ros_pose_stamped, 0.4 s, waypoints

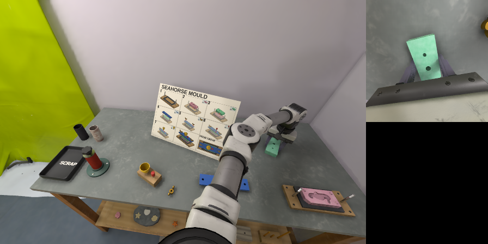R 838 -353 17, 0 1 -100, 39 92 1, 53. Base. Camera 253 17 621, 74 15 -66, 20 -98 0
pose: {position: {x: 0.8385, y: -0.3531, z: 0.0168}, orientation: {x: -0.200, y: -0.980, z: -0.006, w: 0.001}}
gripper: {position: 0.0532}
base: {forward: 0.0000, left: 0.0000, turn_left: 0.000}

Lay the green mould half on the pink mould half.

pose: {position: {x: 0.8256, y: -0.3628, z: 0.0598}, orientation: {x: -0.147, y: -0.989, z: -0.006, w: 0.001}}
gripper: {position: 0.0433}
base: {forward: 0.0000, left: 0.0001, turn_left: 0.000}
